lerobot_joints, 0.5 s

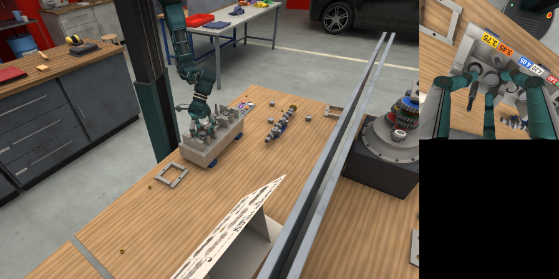R joints 49 16 95 -33 -90 -126, 311 -348 154, 1 2 -100, 32 95 2, 49, tips 0 -32 153, 29 17 152, -28 16 152. Torso joints 831. Base. Camera 628 -1115 799, -26 72 -65, 95 30 -6
{"j1.pos": 48.5, "j2.pos": 15.6, "j3.pos": 95.5, "j4.pos": -32.9, "j5.pos": -89.7, "j6.pos": -125.9, "grip.pos": 33, "thumb_x.pos": 0.0, "thumb_y.pos": -32.1, "thumb_z.pos": 152.6, "index_x.pos": 28.9, "index_y.pos": 16.7, "index_z.pos": 152.2, "middle_x.pos": -28.3, "middle_y.pos": 16.3, "middle_z.pos": 152.0, "t1.pos": 830.5, "forward.pos": 0.0, "left.pos": 0.0, "turn_left.pos": 0.0}

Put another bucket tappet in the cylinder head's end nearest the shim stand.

{"j1.pos": 44.7, "j2.pos": 16.7, "j3.pos": 103.2, "j4.pos": -34.5, "j5.pos": -97.4, "j6.pos": -129.3, "grip.pos": 33, "thumb_x.pos": 0.0, "thumb_y.pos": -31.9, "thumb_z.pos": 152.5, "index_x.pos": 28.6, "index_y.pos": 16.5, "index_z.pos": 152.9, "middle_x.pos": -29.0, "middle_y.pos": 16.7, "middle_z.pos": 153.1, "t1.pos": 830.5, "forward.pos": 0.0, "left.pos": 0.0, "turn_left.pos": 0.0}
